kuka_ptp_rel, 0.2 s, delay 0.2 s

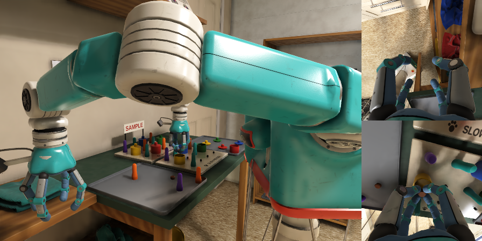R joints 76 79 -75 127 -89 79 33, 369 -297 78, 0 0 -100, -86 -52 0, 11, tips 0 -11 123, 12 0 122, 0 13 122, -12 0 122. L joints 100 48 -100 71 -69 75 45, 575 244 112, 0 0 -100, 99 13 0, 60, tips 0 37 123, 37 0 123, 0 -37 123, -37 0 123. Torso joints 380. Base. Camera 289 676 363, 8 -98 -16, -100 -8 1

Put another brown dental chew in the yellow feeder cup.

R: PTP_REL {A1 -0.04, A2 -0.08, A3 -0.05, A4 -0.02, A5 -0.07, A6 -0.03, A7 0.04}
R: GRIP(0.0)
L: PTP_REL {A1 -0.03, A2 -0.04, A3 0.01, A4 -0.10, A5 0.01, A6 0.01, A7 -0.06}
L: GRIP(60.0)
